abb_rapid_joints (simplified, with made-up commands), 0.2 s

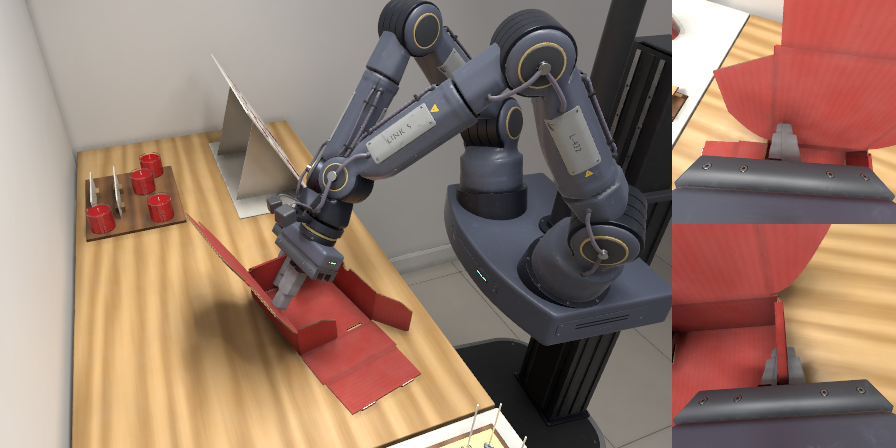R joints -30 53 -18 98 -45 4 40, 580 -24 23, 52 19 -83, 35 -94 0, 9. L joints -35 42 -27 96 -48 29 73, 595 147 122, 53 21 -82, 36 -93 0, 0. Torso joints 472. Base. Camera 668 789 726, -20 -79 -58, -97 24 0
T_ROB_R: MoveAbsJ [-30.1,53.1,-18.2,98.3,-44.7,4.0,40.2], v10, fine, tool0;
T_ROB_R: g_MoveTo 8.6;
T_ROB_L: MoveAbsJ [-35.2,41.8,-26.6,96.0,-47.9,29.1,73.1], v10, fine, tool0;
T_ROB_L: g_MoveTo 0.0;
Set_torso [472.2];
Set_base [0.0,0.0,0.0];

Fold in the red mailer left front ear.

T_ROB_R: MoveAbsJ [-31.7,54.5,-21.5,99.1,-44.9,-0.4,40.9], v80, fine, tool0;
T_ROB_R: g_MoveTo 0.3;
T_ROB_L: MoveAbsJ [-32.4,45.9,-26.8,93.4,-48.1,25.9,73.2], v200, fine, tool0;
